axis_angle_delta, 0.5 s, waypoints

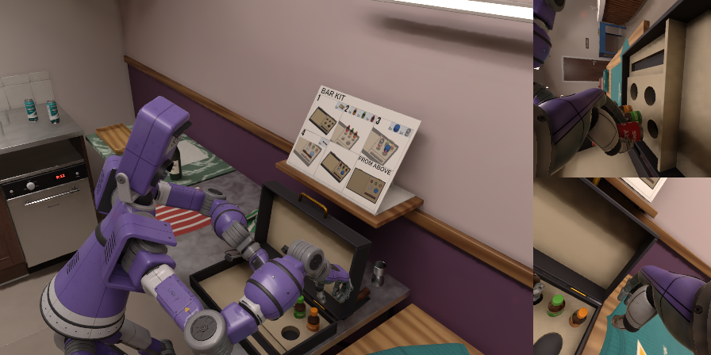R 528 -378 189, 0 0 -100, 98 20 0, 29, tips 15 25 124, 21 69 126, 4 69 125, -12 69 122. L 467 -206 97, 72 -17 -67, 21 98 -3, 28, tips 15 -24 124, 21 -66 126, 4 -68 125, -12 -66 121. Base. Camera 31 -1184 1077, 32 82 -48, 93 -36 0

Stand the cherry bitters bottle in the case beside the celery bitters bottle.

right position: 0.0 0.0 0.0; gripper: 2.8; thumb: 0.0 0.0 0.0; index: 0.0 0.0 -0.1; middle: 0.0 -0.1 0.0
left position: 0.2 -0.2 -2.7; rotation: 1.00 -0.09 0.00 1.9; gripper: 1.4; thumb: 0.0 -2.6 -0.8; index: -0.1 1.5 -0.5; middle: 0.1 0.8 -0.3; ring: 0.0 0.1 0.0
base: 0.0 0.0 0.0
